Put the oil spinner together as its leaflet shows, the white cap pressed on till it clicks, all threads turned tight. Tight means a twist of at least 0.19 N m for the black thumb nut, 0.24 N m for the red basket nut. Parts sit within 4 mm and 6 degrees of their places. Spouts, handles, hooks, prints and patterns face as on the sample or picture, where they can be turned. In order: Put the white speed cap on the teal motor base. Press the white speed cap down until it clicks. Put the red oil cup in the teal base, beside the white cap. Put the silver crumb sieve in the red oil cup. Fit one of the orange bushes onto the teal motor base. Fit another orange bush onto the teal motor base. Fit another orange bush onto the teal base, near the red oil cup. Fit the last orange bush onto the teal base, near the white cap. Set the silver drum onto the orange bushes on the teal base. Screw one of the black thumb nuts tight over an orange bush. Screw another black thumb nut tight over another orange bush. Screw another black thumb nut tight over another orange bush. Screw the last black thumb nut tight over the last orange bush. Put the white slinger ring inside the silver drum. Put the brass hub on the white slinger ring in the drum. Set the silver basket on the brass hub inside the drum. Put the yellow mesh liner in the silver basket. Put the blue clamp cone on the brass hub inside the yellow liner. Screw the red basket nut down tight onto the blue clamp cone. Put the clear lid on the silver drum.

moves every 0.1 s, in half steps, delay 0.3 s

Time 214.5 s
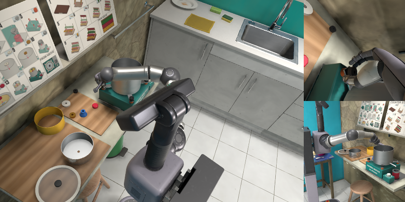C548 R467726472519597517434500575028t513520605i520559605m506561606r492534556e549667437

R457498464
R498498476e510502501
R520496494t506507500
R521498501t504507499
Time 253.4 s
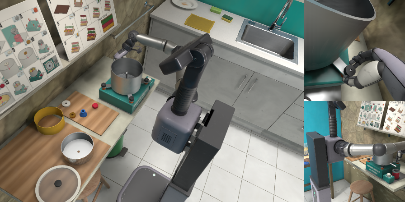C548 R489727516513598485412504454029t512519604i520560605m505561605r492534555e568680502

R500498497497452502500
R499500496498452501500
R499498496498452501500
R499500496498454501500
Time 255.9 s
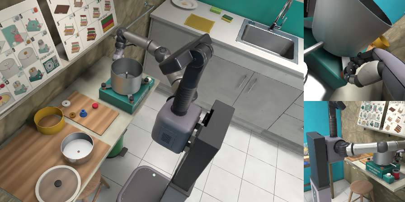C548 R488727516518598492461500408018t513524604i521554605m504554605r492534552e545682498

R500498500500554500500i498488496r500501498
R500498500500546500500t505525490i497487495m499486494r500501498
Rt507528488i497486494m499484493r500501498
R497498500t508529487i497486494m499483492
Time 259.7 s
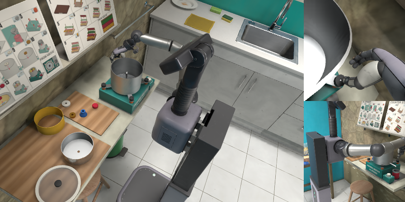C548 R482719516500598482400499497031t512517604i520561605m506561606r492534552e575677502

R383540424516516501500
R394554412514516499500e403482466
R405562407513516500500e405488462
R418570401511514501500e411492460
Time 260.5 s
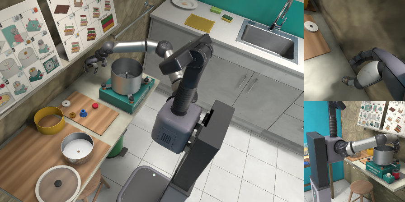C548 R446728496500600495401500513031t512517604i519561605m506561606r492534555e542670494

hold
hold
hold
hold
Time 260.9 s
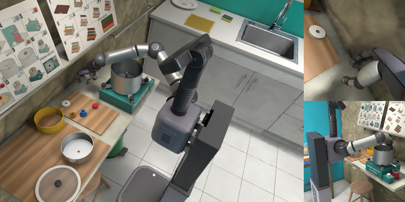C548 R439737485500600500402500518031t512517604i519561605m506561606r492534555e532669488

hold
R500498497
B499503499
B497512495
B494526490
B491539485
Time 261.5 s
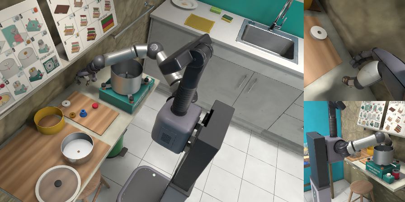C548 R438738484500600500402500518031t512517604i519561605m506561606r492534555e532669487

B488550482
B486558479
B485563477
B485563476
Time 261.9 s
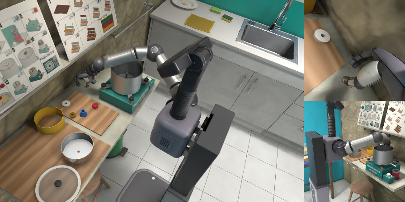C548 R438738479500600500402500521031t512517604i519561605m506561606r492534555e531669479

B486560477
B487555479
B489547482
B492535487
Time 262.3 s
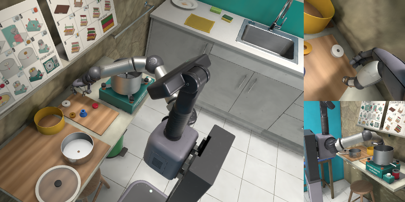C548 R437738461500600500404500527031t512517604i519561605m506561606r492534555e530669456

B495522492
hold
hold
hold
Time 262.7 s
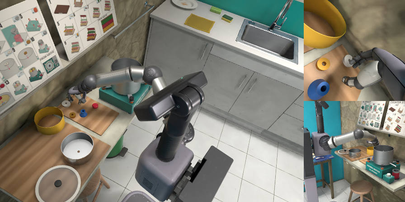C548 R435738449500600500405500532031t512517604i519561605m506561606r492534555e528669439

hold
hold
R496498496i500501500m500501499
R486506506t501491500i500509500m500509499
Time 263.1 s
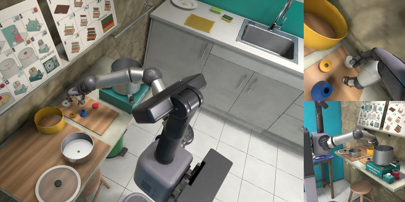C548 R435738448500600500405500533031t512517604i519561605m506561606r492534555e528669437

R468518516t501486500i500514500m500514500
R444530529
R427540538t500493500
R424540538
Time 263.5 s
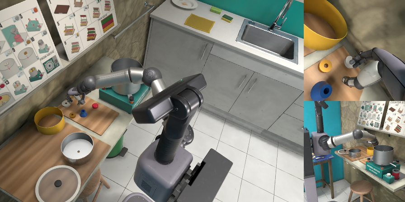C548 R434738447500600500405500533032t512517604i519562605m506562605r492534555e527669437

R437536531
R459522519
R480510509
hold
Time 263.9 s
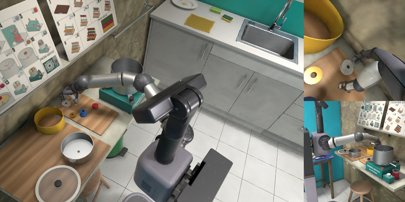C548 R426743452500600500405500533058t513504604i520575605m506575606r492534555e517679433

hold
hold
hold
R501508499t500506500i500496500m500495500
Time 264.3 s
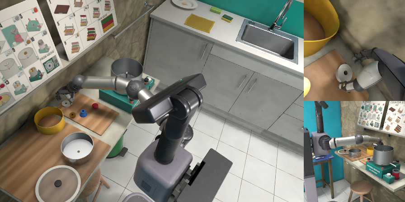C548 R419747456500600500405500533059t513504604i520575605m506575606r492534555e512685430

R503518500
R503528500t500506500i500496500m500495500
R503528500t500505500i500496500m500495500
R501520499t500505500i500496500m500495500
Ri500495500m500494500
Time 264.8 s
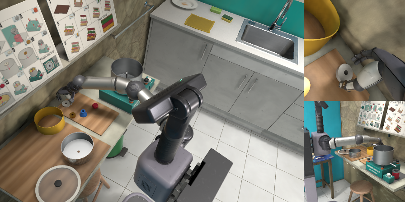C548 R419747456500600500405500533054t513506604i519573605m506573606r492534555e511686430

Rt500504500i500495500m500494500
Rt500499500i500495500m500499500
Ri500495500
Ri501500500m500498499
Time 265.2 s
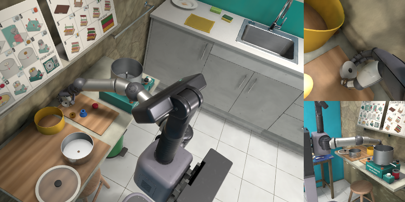C548 R420752456500600500405500533042t513513604i519567605m506566606r492534555e511688429

Rt500506500i500499500m499496499
Rt500509499r500500498
Ri500498499
Ri500497499m500496499r500500497
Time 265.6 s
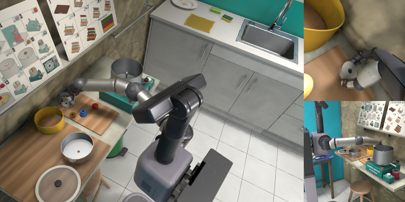C548 R420752456500600500405500533041t513511604i520563606m506565606r492534555e511688429

Ri500496499
Rr500500498
R501498499r500500498
Rr500500498
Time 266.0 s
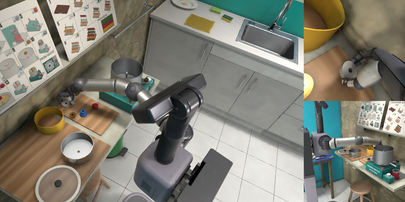C548 R420752456500600500405500533038t513513604i520564605m505564605r492534552e511688430

Ri499496500r500501498
Rt501507500
Rr500501499
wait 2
R511482503
R524464507
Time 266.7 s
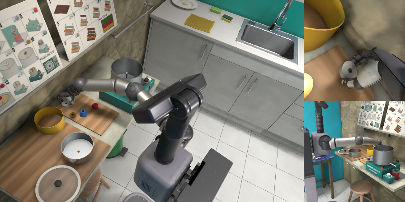C548 R420752456500600500405500533038t513513605i520563605m505563605r492535549e511688430

R544434515500502500500e550446534
R560410519500504500500t500508499r500501499e569434541
R573392523
R578384525500504500500
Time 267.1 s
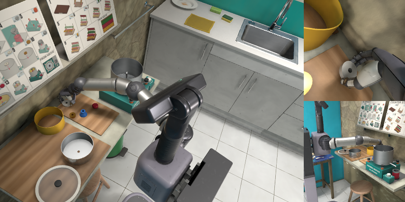C548 R421750457500600500405500533038t513513605i520563605m505563605r492535549e513686431

R583382527500504500500
R585382529500504500500
R588384529500504500500
R590386531500504500500e591460515
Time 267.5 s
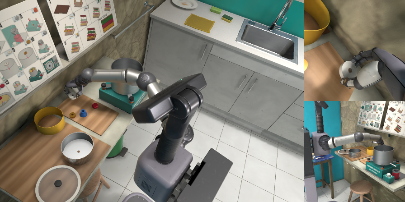C548 R431735461500600500406500534038t513513605i520563605m505563605r492536548e524675437

R593388531e588468512
R594392532499504499500e586476508
R598396533499504499500e585478504
R604404536499506499500e588484501
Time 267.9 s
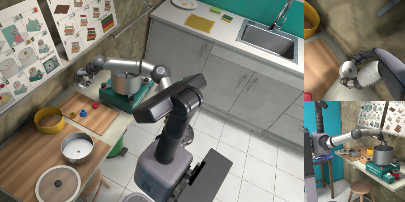C548 R445717466499600500407499537038t513513605i520563605m505563605r492536548e539666440

R611416537501506499500e591494501
R620430540501506499500
R625454543501506499500
R628478545500506500500
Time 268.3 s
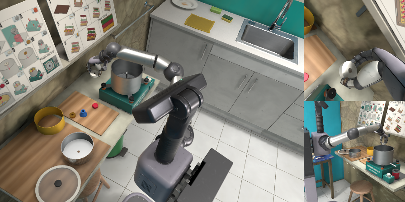C548 R460701472500600500408500539038t513513605i520563605m505563605r492536548e553662441

R625508545500506500500
R620528543
R600538535499504499500
R575536525
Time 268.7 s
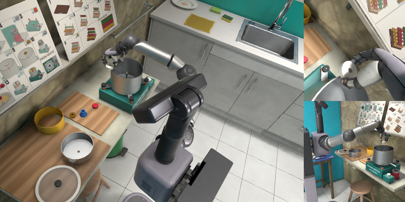C548 R479692479500600500409499542038t513513605i520563605m505563605r492536548e568663441

R543524513
R520512505501502499500
hold
hold
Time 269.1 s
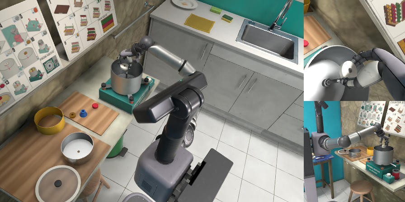C548 R496697485499600500410499544038t513513605i520563605m505563605r492536548e581671441

hold
hold
R499504499t499508498m501497500
R499510499
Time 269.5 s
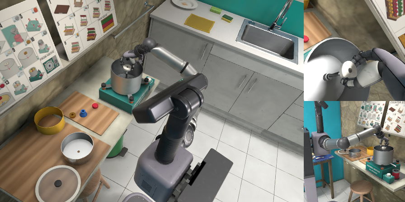C548 R499699486500600500411500545038t513513605i520563605m505563605r492536548e583673441

R499522499
R499534499
R499546499
R499554499
R500560497
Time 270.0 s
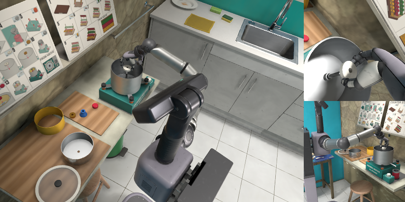C548 R499700486500600500411500545038t512514604i520564605m506564606r492536548e583673441

R500562497t501507499m500495499
R500562497
R500558497
R500552497
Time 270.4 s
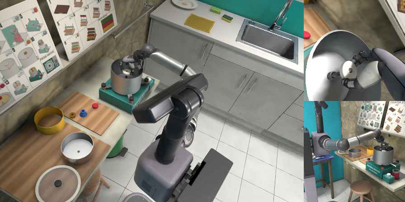C548 R499708486500600500411500545038t512514604i520564605m506564606r492536548e584676441

R499540499
R500526497t502508499i499496499m500496499
hold
R500504497
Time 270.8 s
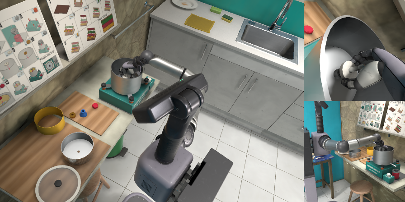C548 R499718486500600500411500545038t512513604i520563605m506563606r492536548e585679441

hold
hold
hold
R499496499t500504500i500498500m500498500
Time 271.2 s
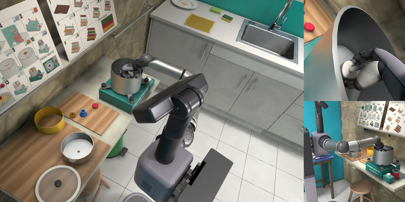C548 R499721486500600500411500545038t513513604i519563605m506563606r492536548e585680441

Rt500499500i500499500m500499500
R499494499t500498500i500502500m500502500
R500492497t500497500i500503500m500503500
R497478494t500497500i500504500m500504500
R493460493i500504500m500505500r500500501
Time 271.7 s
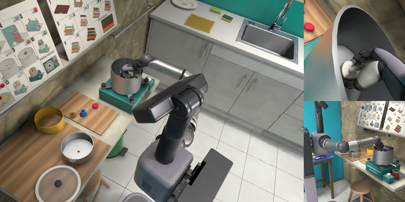C548 R499721486500600500411500545039t513513604i520564605m506564606r492536548e585680441

R486430489r500499504e486484503
R478402482i500502500r500498505
R468382475r500498505
R461376468
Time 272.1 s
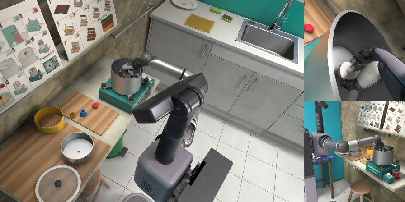C548 R498719486500600500411500545046t513509604i520568605m506568606r492536548e585679441

R451388461r500500502
R442406453
R434438448r500500501
R425468442
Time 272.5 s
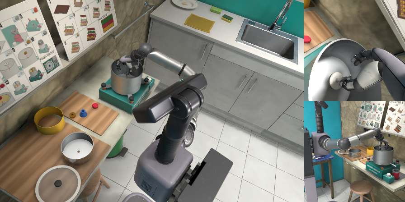C548 R495705484500600500411500545048t513509604i520569605m506570606r492534553e581673441

R417504437
R409534433
R408560431e444488504
R409578430
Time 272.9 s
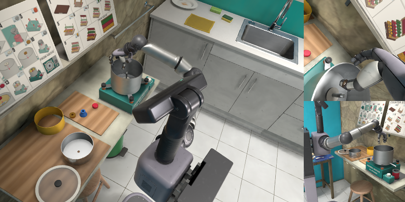C548 R485691476500600500411500545049t513509604i520569605m506570606r492534555e574665441

R411590431
R414594434
R418598435
R419600437
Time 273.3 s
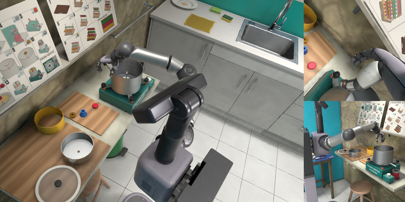C548 R472696467500600500411500545049t513509604i520569605m506570606r492534555e565661441

R421602438e415514496
R422604439e409522493
R422604439
R422604439
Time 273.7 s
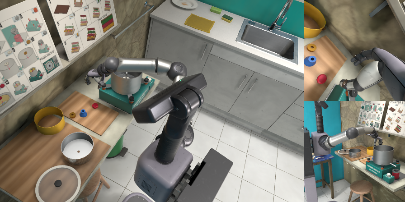C548 R457713456500600500411500545049t513509604i520569605m506570606r492534555e553661441

R424602441
R428596442
R440580450
R452562460e440536481
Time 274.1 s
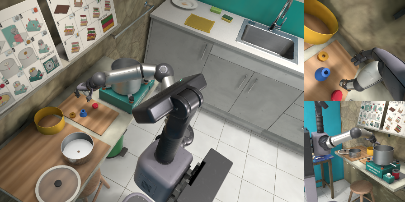C548 R445730447500600500411500545049t513509604i520569605m506570606r492534555e538664439

R471536475
R486518486
hold
hold
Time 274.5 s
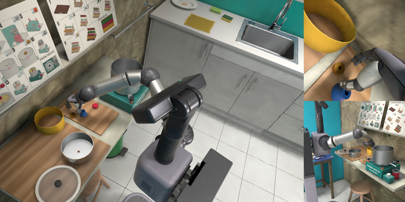C548 R434744439500600500411500545049t513509604i520569605m506570606r492534555e524669435

hold
R501508499t500505500i500496500m499495499
R501520499t500506500i500495500m499494499
R501530499i500495500
R501532499t500504500i500495500m500495500
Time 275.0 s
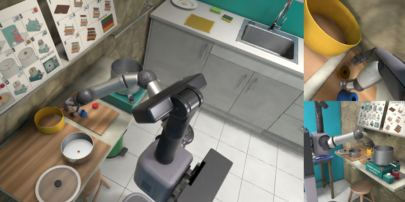C548 R432746437500600500411500545049t513509604i520569605m506570606r492534555e522671434

R500522497t499504500i500495500m500496500
R500512497i500495500m500496500
Rt500504500i500495500m500496500
Rt500504500i500495500m500496500
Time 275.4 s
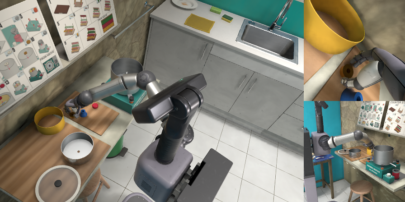C548 R433750437500600500411500545037t513514604i520564605m505564605r492534555e521673434

Ri500495500m500496500
Rt500499500i500499500m500496500
Rt500503500i500498500m500499500
Rt501508499i500497499m500499499r500500498
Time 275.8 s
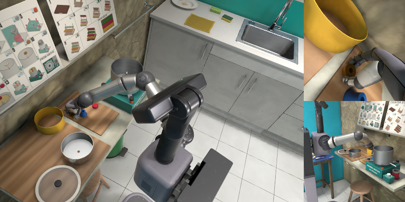C548 R433752437500600500411500545028t513518604i520558605m505559605r492534555e521674434

hold
Rt501509499i499495499m500497499r500500497
R504490501
R511476508t501507499r500500498
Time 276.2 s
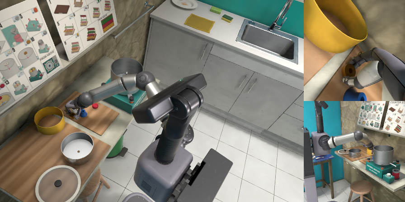C548 R433752437500600500411500545027t512518605i520558606m505557605r492534555e521674434

R526450519i499494499r500500498
R542422529
R556400537r500500498e580454524
R565388543e591456524
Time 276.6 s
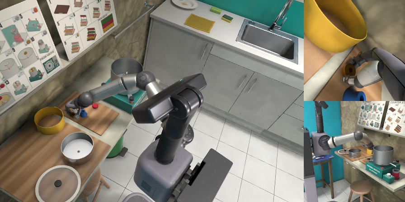C548 R433752437500600500411500545026t513519605i520558606m505557605r492534552e521673435

R567382545e595462522
R569380547r500501499
R570382548
R573384548
